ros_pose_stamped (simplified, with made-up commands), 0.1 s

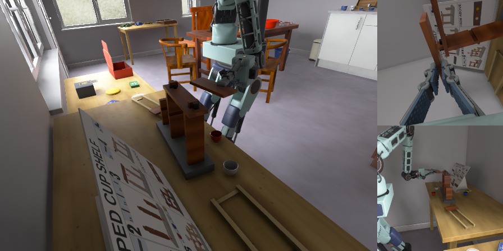R 440 473 234, 91 42 1, 0 1 -100, 8. Base. Camera 812 893 459, -43 -73 -54, -84 54 -5
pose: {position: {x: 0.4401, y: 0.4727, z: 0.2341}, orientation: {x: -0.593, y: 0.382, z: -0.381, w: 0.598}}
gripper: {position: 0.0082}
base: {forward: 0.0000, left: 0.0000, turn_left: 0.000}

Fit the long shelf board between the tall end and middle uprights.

pose: {position: {x: 0.4247, y: 0.4685, z: 0.2087}, orientation: {x: -0.550, y: 0.441, z: -0.440, w: 0.556}}
gripper: {position: 0.0000}
base: {forward: 0.0000, left: 0.0001, turn_left: 0.000}
